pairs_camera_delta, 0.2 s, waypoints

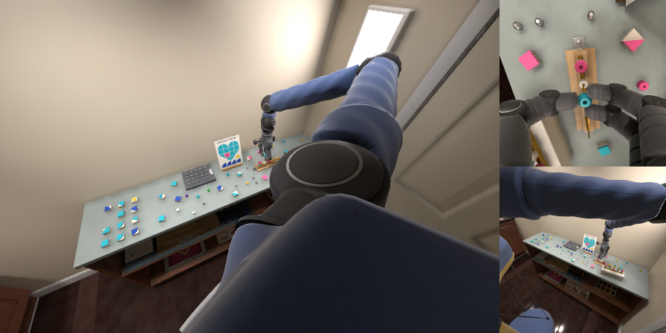R 101 -64 1106, 1 66 75, -27 -72 64, 8, tips 0 -17 158, 15 14 159, -15 14 160. Base. Head -58 48. Camera 875, 0 -66 -75

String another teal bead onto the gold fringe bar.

position x=+0 y=+24 z=+26 rotation rx=-0.2 ry=-0.8 rz=-0.3 grip=-3 thumb thumb_x=+0 thumb_y=+1 thumb_z=-1 index index_x=+0 index_y=-1 index_z=-1 middle middle_x=+0 middle_y=-1 middle_z=-1 | base forward=+0 left=+1 turn_left=+0.0 | head pan=+0.6 tilt=+0.0
